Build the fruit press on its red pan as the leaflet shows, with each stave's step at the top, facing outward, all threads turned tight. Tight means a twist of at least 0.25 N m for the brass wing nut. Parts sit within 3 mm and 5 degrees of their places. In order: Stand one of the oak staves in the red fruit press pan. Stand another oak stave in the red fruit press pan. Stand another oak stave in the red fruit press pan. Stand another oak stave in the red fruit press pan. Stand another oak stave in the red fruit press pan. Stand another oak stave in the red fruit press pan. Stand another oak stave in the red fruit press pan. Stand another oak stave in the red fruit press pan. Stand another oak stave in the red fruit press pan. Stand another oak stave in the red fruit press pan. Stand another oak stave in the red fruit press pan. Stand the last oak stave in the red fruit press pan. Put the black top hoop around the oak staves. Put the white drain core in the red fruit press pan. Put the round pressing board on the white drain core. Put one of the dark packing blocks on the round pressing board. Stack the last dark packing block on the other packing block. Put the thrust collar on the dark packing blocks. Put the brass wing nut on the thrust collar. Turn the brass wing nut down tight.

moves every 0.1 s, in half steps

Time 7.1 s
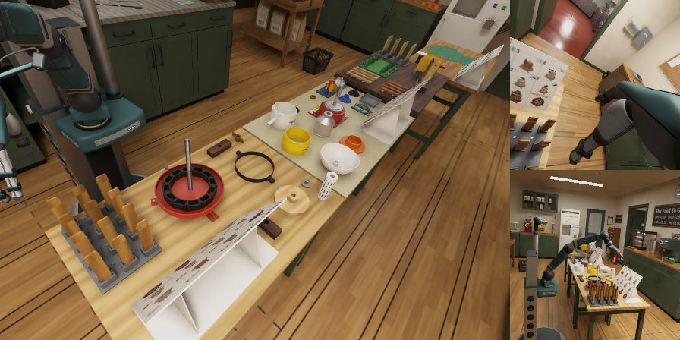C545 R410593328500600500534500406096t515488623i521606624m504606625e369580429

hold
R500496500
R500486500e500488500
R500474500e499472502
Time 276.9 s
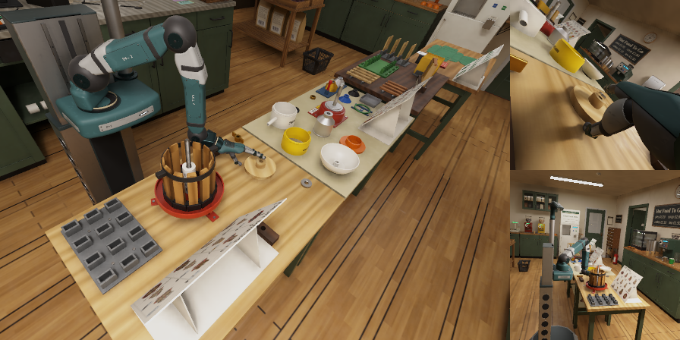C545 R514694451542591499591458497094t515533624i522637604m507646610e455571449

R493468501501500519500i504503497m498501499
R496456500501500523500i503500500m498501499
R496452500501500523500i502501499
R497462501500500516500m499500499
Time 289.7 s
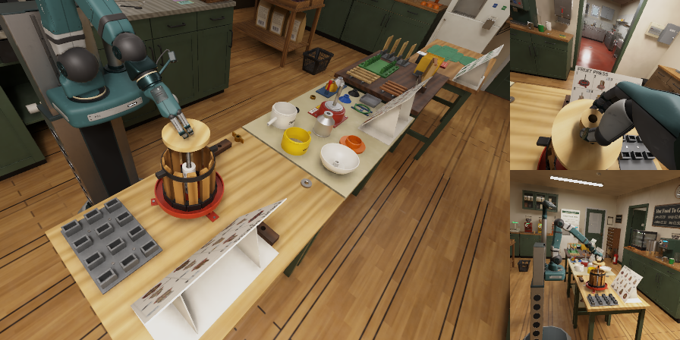C545 R467618402539590518543499410035t516521624i521570625m504570625e369526461

R500530500
R499538502500500500500t500518496
R500550500
R501568498
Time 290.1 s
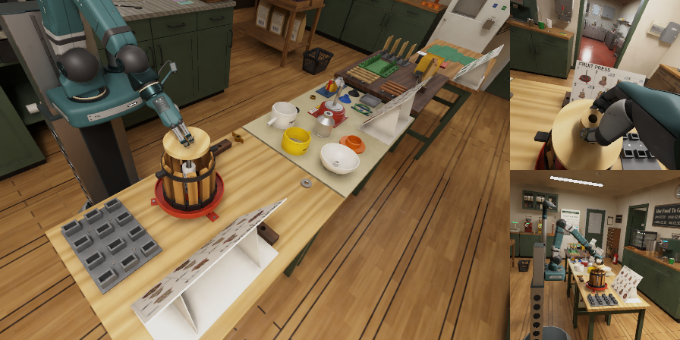C545 R467626402538591518543499410035t515521624i521570625m504571625e374527458

R498582499
R498586499
R497580501
R500560500
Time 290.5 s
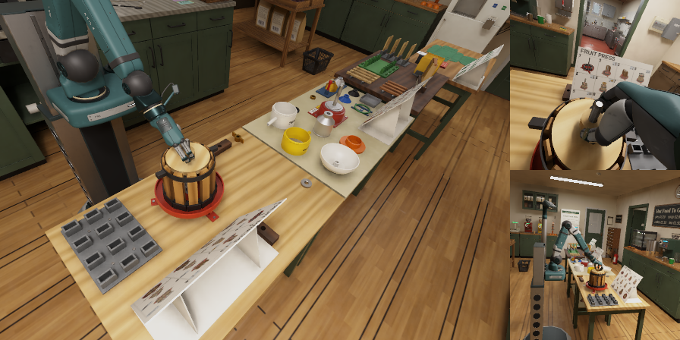C545 R467643402538591518543499410035t515521624i521570625m504570625e385529450

R500540500
R498520499
hold
hold
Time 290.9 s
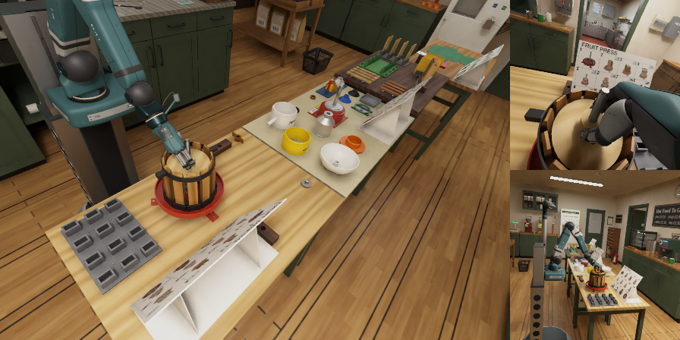C545 R467648402539591518543499410035t515521624i521570625m504570625e389531447

hold
R500502500t501514497i500492498m500495498
Rt500505499i500497499m500498499
Rt500499500i500501500m500501500
Rt500497500i500503500m500503500
Rt500495500i500505500m500505500
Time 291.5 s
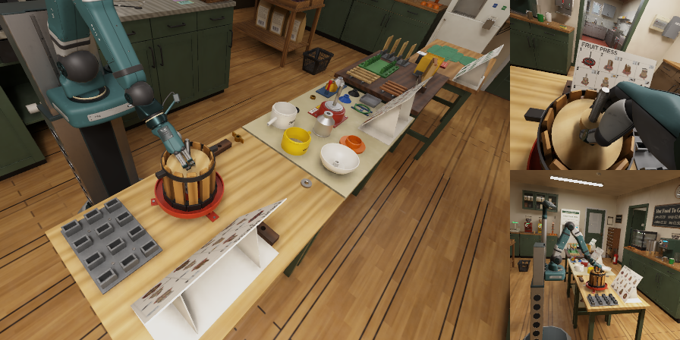C545 R467649402539591518543499410040t515518624i522573625m504573625e389531447

Rt500488500i499513500m500513500
Rt500491500m500510500
Rt500495500i500506500m500508500
Rm500502500
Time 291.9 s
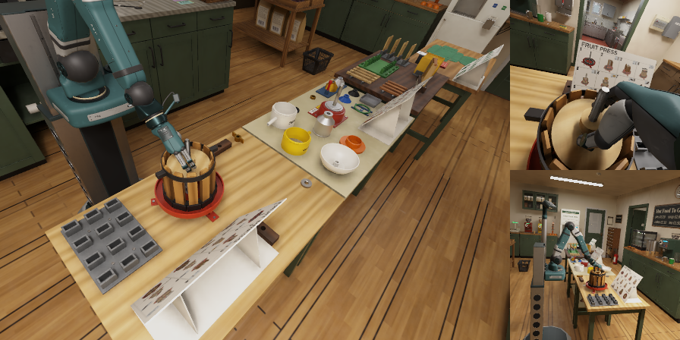C545 R467649402539591518543499410059t515510624i521584625m504584625e389531447

Rt500501500
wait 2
R500476500m500499500
R500450500
R500414500
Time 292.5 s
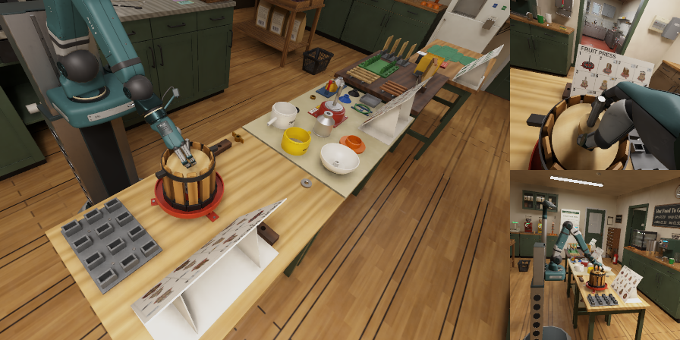C545 R467642402539591518543499410058t515510624i521584625m504583625e386530449

R500392504
R505380516501496498500
R511388538501494498500
R521418569503488495500
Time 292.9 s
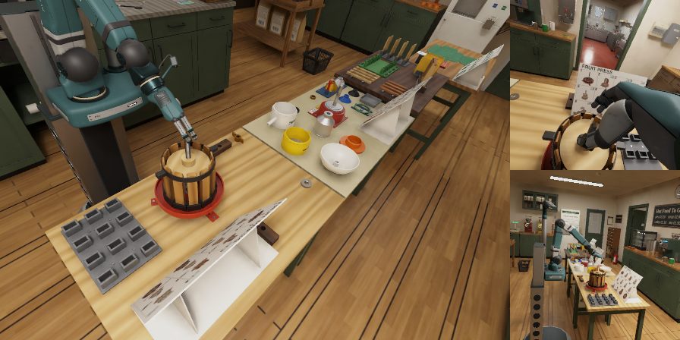C545 R467622406539590519545499411058t515510624i521583625m504583625e370526460

R529450599505484491500
R534484618506480490500
R536508624508478491500
R537520626508476491500
